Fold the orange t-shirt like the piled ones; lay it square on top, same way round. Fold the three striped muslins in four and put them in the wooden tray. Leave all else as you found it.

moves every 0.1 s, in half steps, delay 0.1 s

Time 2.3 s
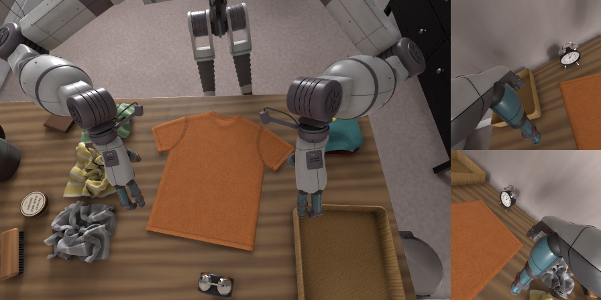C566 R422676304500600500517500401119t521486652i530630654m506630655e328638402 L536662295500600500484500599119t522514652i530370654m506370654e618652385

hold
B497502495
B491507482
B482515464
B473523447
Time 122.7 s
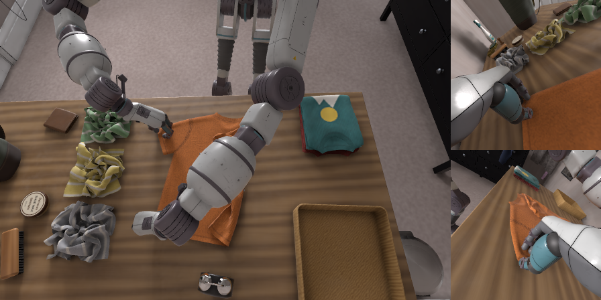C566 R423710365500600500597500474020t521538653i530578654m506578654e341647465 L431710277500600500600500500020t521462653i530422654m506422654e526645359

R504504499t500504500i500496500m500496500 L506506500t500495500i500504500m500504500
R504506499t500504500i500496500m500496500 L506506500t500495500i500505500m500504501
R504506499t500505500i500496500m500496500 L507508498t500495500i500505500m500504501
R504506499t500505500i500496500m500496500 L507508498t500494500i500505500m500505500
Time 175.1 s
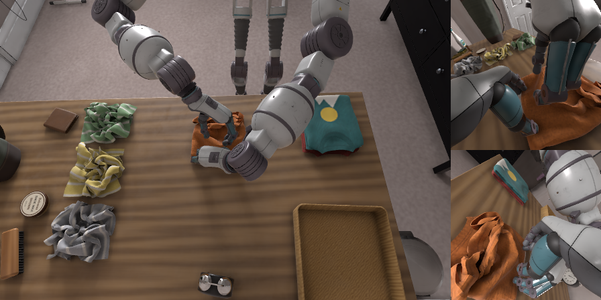C566 R480691348491594466597500474050t521523653i530593655m506593655e386652455 L477708334504597525599500486090t522497653i530387654m506387654e566644401

R499524496
R500528494501500501500 Lt499500500
R498530493
R498530493
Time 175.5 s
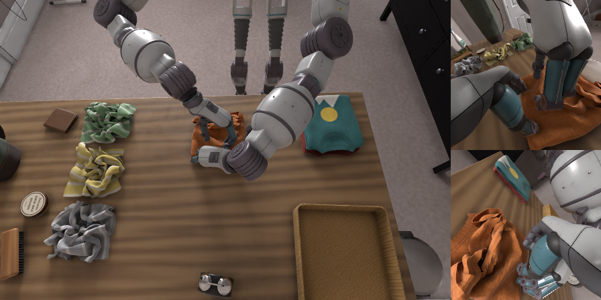C566 R480696347491594467597500474050t521523653i530593655m506593655e387653455 L477708334504597525599500486090t521497653i530387654m505387654e566644401

R499532499
R501530504e499504507 Lm500499500
R502528513501502499500
R502522518
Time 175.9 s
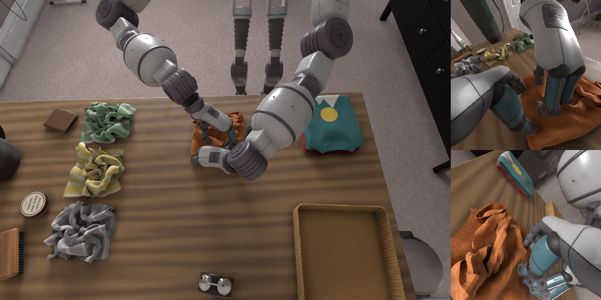C566 R480702347491594467597500474050t521523653i530593655m506593655e388655455 L477708334504597525599500486090t521497653i530387654m505386654e566644402

R502516527 Lm501500501
R505506530500502500500
R503502531501504499500
R505502532503506500500
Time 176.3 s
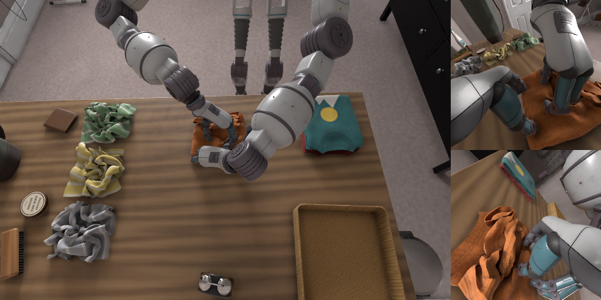C566 R480705352491594468596500472050t521523653i530593655m506593655e387656459 L477708334504597525599500486090t521497653i530387654m507386655e566644402

R502502533 Lm499500500
R505500532501504499500
R502502533501504499500 Lm499500499
R505502532501504499500
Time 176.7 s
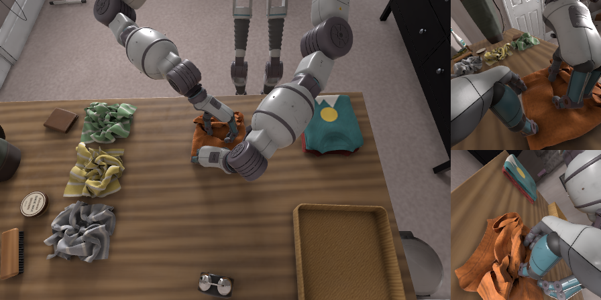C566 R481705358490595469595500469050t521523653i530593655m506593655e384656462 L477708334504597525599500486090t521497653i530387654m506387655e566644402

R503502531503504500500
R503500531503504500500
R503500531503504500500
R505502532501504499500
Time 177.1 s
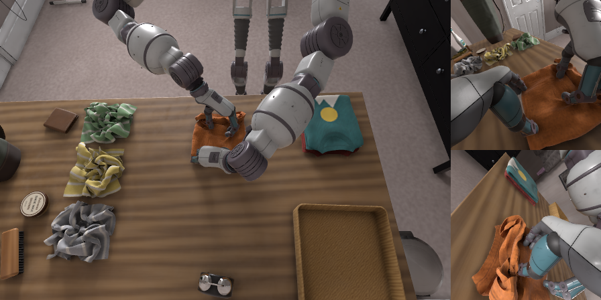C566 R482705365489595471594500466050t521523653i530593655m506593655e382656466 L477708334504597525599500486090t521497653i530387654m506387654e566644402

R505502532501504499500
R502504533503504500500
R503502531504504499500
R503504531504506499500
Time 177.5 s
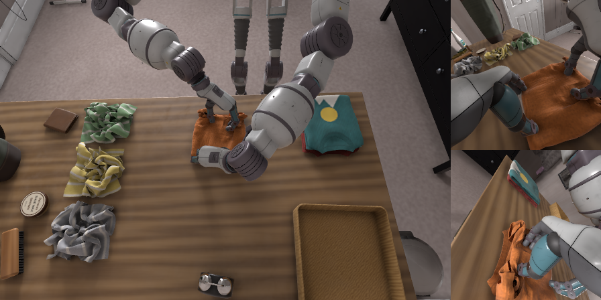C566 R482705371489595472593500464050t521523653i530593655m506593655e381656470 L477708334504597525599500486090t521497653i530387654m506387654e566644402

R503502531
R503504531503506500500
R503504531 Lt500500499
R503502531504506499500
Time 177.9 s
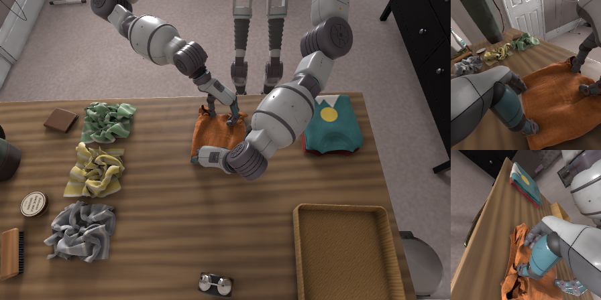C566 R483706378489596475592500460050t521523653i530593655m506593655e379656473 L477708334504597525599500486090t521497653i530387654m506387654e566644402

R502498530504504499500 Lm500500501
R500490525506504497500
R500482520506502497500 Lt500500501
R502472513507502496500
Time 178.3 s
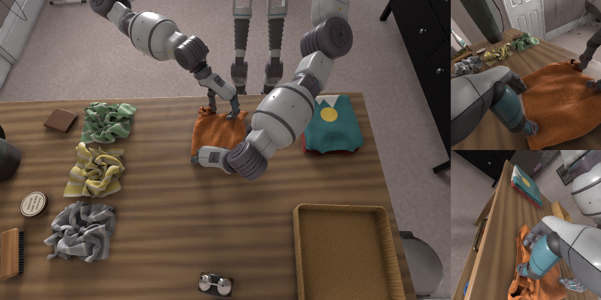C566 R484705383489597478591500458050t521523653i530593655m506593655e377656476 L477708334504597525599500486090t521497652i530387654m506387655e566644402

R500470508508500497500 Lt500500501
R500470506508500497500
R499474504506500497500 Lm500500499
R499480504506500497500
